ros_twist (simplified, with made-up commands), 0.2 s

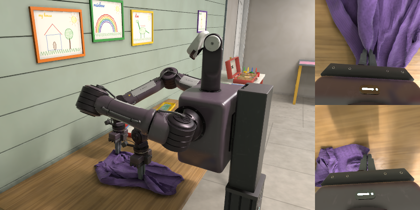R 585 -80 814, 6 3 -100, 1 -100 -3, 3. L 339 48 813, 0 0 -100, 0 -100 0, 5. Base. Camera -254 885 1486, 49 -81 -31, -85 -52 0

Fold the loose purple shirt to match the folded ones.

right_twist: {linear: {x: 0.000, y: 0.022, z: 0.016}, angular: {x: -0.21, y: -0.07, z: 0.00}}
right_gripper: {position: 0.000}
left_twist: {linear: {x: -0.002, y: -0.009, z: 0.025}, angular: {x: 0.00, y: 0.00, z: 0.00}}
left_gripper: {position: 0.000}
cmd_vel: {linear: {x: 0.000, y: 0.000}, angular: {z: 0.00}}
